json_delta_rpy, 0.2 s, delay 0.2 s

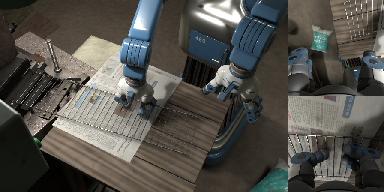R 657 -14 23, 4 0 -100, -29 96 -1, 26, tips 0 -26 108, 15 23 109, -15 23 109. L 572 240 154, 0 0 -100, 0 -100 0, 115, tips 0 72 116, 15 -71 117, -15 -71 117. Camera 1101 345 771, -51 -37 -77, -59 80 0

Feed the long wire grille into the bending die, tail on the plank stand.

{"right": {"position": {"x": -0.5, "y": -0.1, "z": -1.1}, "grip": 0.09}}
